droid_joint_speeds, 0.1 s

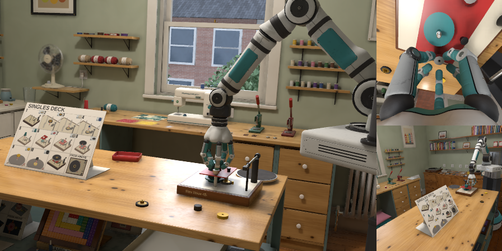R joints -24 37 108 0 35 -153, 524 206 125, 0 0 -100, -100 7 0, 35, tips 0 -26 146, 24 -8 146, 14 20 146, -15 20 146, -24 -8 146. Torso joints 781. Base. Camera -570 1277 538, 75 -63 -17, -64 -77 5

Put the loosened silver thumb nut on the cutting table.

[0.00, 0.04, 0.00, 0.00, -0.04, 0.00, 0.76, 0.000, 0.000, 0.000, 0.000, 0.000, 0.000, 0.000, 0.000, 0.000, 0.000, 0.000, 0.000, 0.000, 0.000, 0.000, 0.002, 0.000, 0.000, 0.00]
